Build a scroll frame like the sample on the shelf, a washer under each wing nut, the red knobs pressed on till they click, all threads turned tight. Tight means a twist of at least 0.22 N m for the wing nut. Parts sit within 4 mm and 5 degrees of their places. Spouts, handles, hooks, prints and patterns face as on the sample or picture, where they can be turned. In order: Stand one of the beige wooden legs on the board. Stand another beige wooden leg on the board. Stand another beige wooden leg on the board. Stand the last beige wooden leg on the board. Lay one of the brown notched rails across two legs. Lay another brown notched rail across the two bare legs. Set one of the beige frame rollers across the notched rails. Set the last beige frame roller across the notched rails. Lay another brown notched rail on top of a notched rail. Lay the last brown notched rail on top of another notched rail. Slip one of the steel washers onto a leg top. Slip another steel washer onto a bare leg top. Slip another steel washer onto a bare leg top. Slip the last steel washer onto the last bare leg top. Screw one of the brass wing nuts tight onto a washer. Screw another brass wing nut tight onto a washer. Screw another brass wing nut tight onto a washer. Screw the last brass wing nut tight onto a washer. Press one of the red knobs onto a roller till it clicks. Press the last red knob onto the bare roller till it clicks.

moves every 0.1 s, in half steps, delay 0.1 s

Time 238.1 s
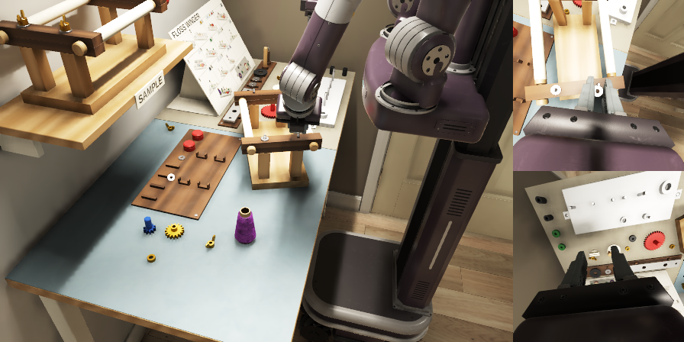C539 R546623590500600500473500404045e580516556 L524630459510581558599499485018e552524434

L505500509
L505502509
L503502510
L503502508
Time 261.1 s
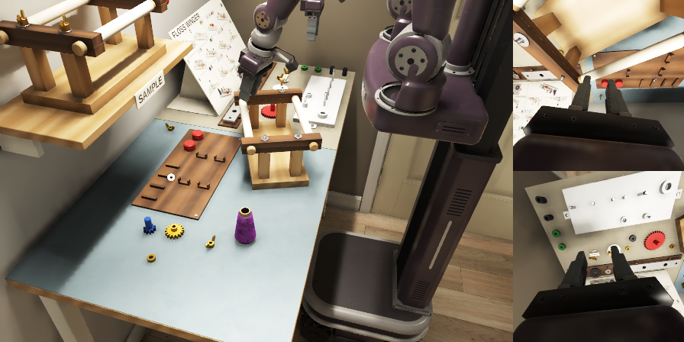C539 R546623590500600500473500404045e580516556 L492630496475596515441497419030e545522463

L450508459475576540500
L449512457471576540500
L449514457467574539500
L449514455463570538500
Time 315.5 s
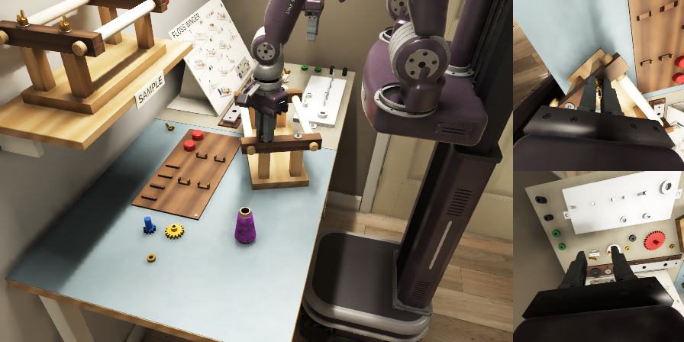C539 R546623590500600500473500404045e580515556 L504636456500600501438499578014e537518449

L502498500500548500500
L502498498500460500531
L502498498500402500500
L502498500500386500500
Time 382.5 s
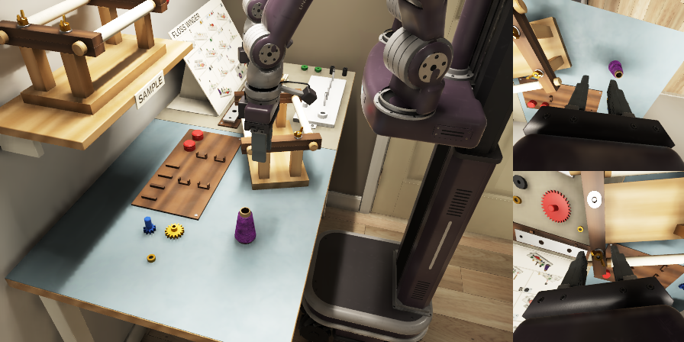C539 R497634515498600499532500405045e548529524 L501624422501600500474501403036e542511432

R502498502500454500500
hold
hold
R502498500500500500464
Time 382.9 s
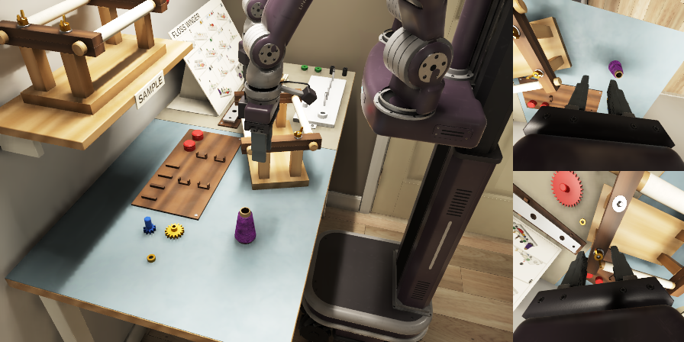C539 R497634516498600499560500420045e548529524 L501624422501600500474501403036e542511432

hold
R502500502
hold
R502500502500508500500
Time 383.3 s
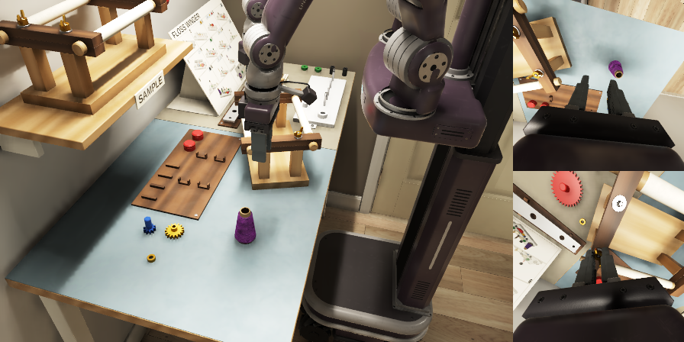C539 R497634515498600499560500420015e548529524 L501624422501600500474501403036e542511432

R502500502500548500500e506506501 Le498500500
R502500502498590500500
R504500501498610500500
R504500501498614500500
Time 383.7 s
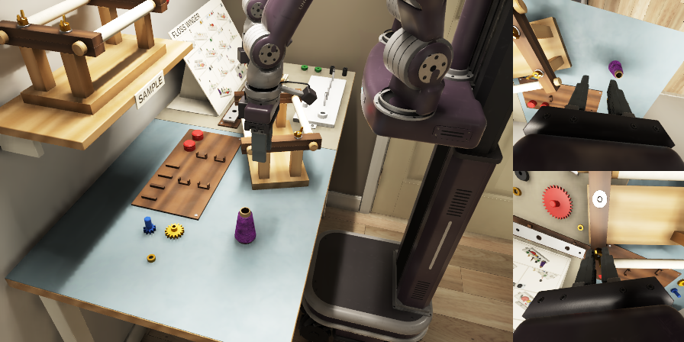C539 R497634515498600499521499402015e548530524 L501624422501600500474501403036e542511432

R502500502498614500500
R502500502498614500500
R502500502498616500500
R502500502498614500500
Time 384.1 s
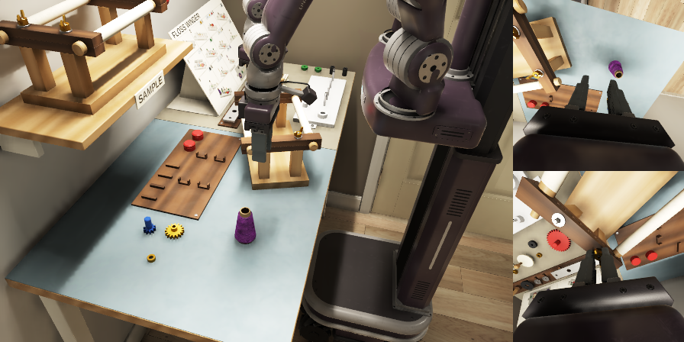C539 R497634515498600499442498419015e549530524 L501624422501600500474501403036e542510432

R502500502498614500500
R502500502498616500492
R502498500498616500500
R502498500498614500500
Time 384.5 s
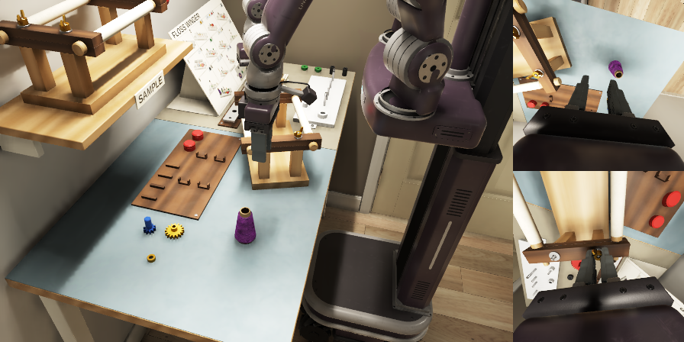C539 R497634516498600500401498489014e548530524 L501624422501600500474501403036e542510432

R502498500498614500500
R502498502498616500500
R502498502498616502500
R502498500498600502500
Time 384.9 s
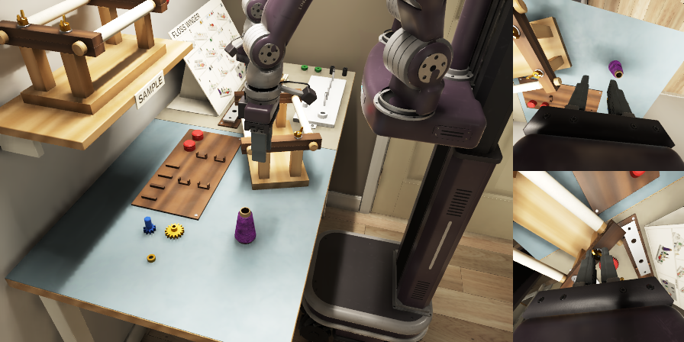C539 R497634516499600500425499566014e548530524 L501624422501600500474501403036e542510432

R502498500498524502500
R500498502500438502531
R500498502500394502500
R502498500500386500500
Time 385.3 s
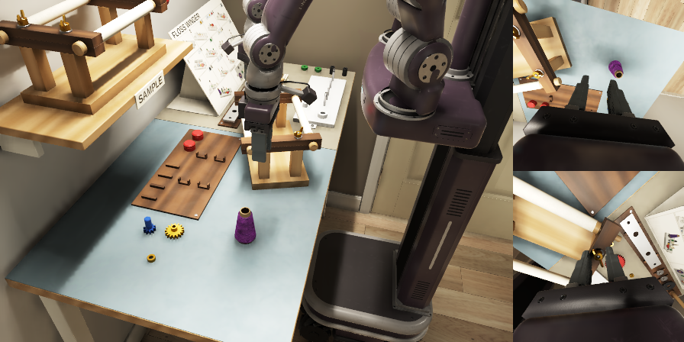C539 R497634516498600500424499565043e548530524 L501624422501600500474501403036e542510432

R502498500502386500500
R502498502502384500500
R502498502502386502500
R502500502500384500500
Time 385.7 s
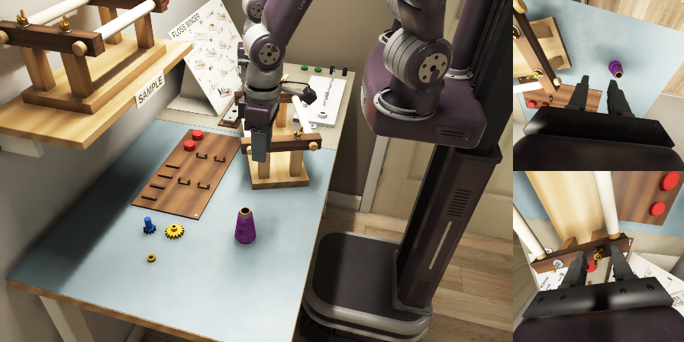C539 R497634515498600500401498488045e548530524 L501624422501600500474501403036e542510432

R502498502502384500500
R502498502502386500500
R502498502502386500500
R502500502500386500500
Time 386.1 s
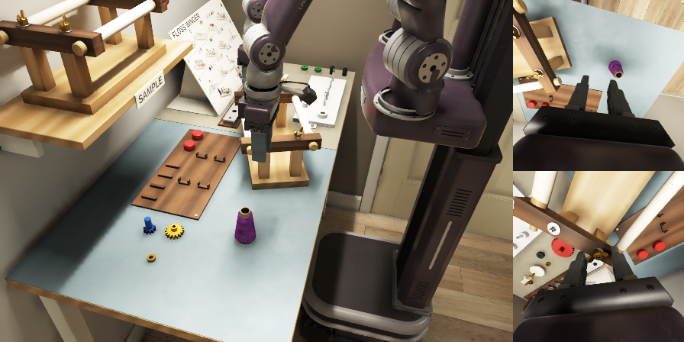C539 R497634515498600500442499418045e548530524 L501624422501600500474501403036e542510432

R502498502500386500500
R502498502502386502500
R502498502502384502500
R504498499502400500463
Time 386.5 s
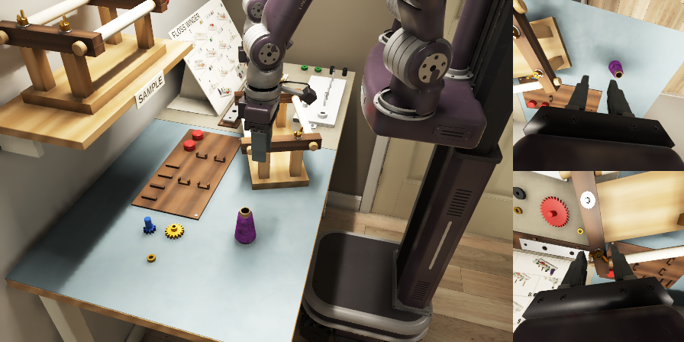C539 R497634516498600499522500402045e548530524 L501624422501600500474501403036e542510432

R502498502500478500500
R502500502500562500500
R502500502498606500500
R502500502498616500500
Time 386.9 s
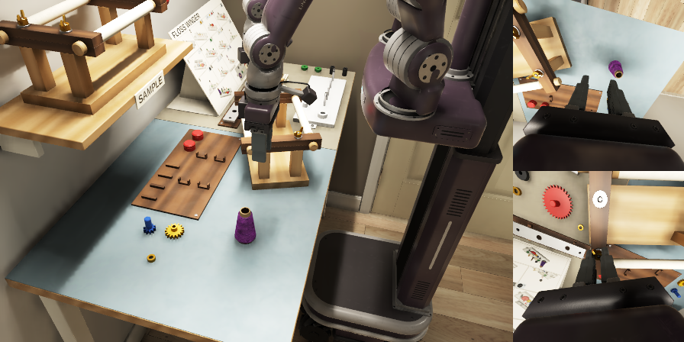C539 R497634515498600500521500402014e548530524 L501624422501600500474501403036e542510432

R502500502498616500500
R502500502498616500500
R502500500498616500500
R502500500498616500500
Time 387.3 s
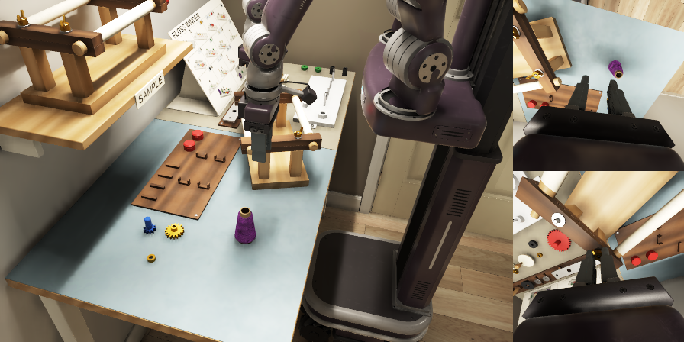C539 R497634516498600500441499419014e548530524 L501624422501600500474501403036e542510432

R502500500496614501500
R502500502496614503500
R502498502498614502500
R502498502498614500500
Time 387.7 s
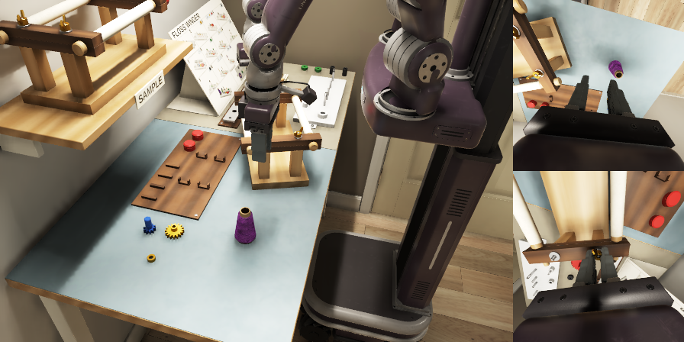C539 R497634516498600499401498489014e548530524 L501624422501600500474501403036e542510432

R502498500498614500500
R502498500498616500500
R502498500498616500500
R502498502498600502500
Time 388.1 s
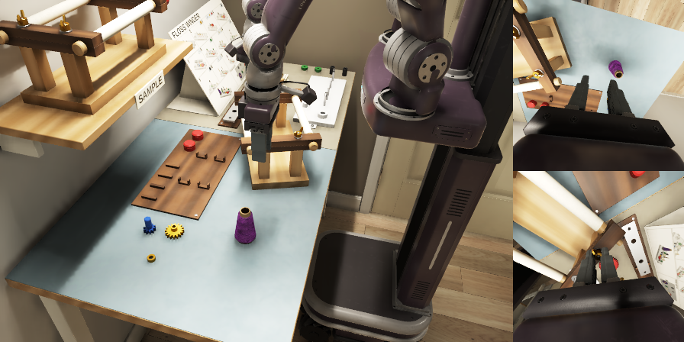C539 R497634515499600500425499566014e548530524 L501624422501600500474501403036e542510432

R502498502498522502500
R502498502500440502531
R502498502502396500500
R502498500502386500500
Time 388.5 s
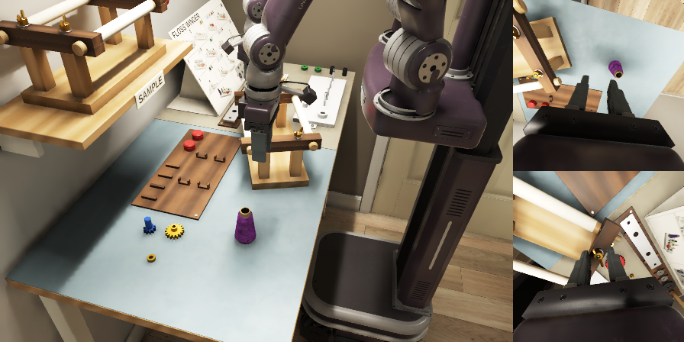C539 R497634516498600499425499566044e548529524 L501624422501600500474501403036e542510432

R502498500500384500500
R502498502500384500500
R502498502502384502500
R502500502502384502500
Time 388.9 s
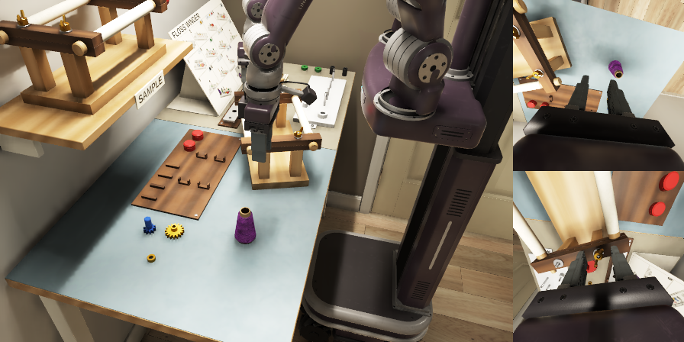C539 R497634515498600499401498488045e548529524 L501624422501600500474501403036e542510432

R502500502502384500500
R502498502502386500500
R502498502502386500500
R502498502500386500500
